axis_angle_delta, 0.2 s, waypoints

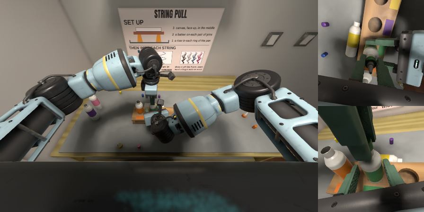R 485 37 951, 85 25 -46, 27 -96 -2, 51. L 488 31 1016, 1 0 -100, -100 3 -1, 23. Base. Head 0 50. Camera 127 0 1408, 64 0 -77, 0 -100 0

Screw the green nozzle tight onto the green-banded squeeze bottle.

right position: 0.0 0.0 0.0
left position: -0.1 0.3 -0.1; rotation: 0.10 0.98 0.19 0.1; gripper: 1.8
base: 0.0 0.0 0.0
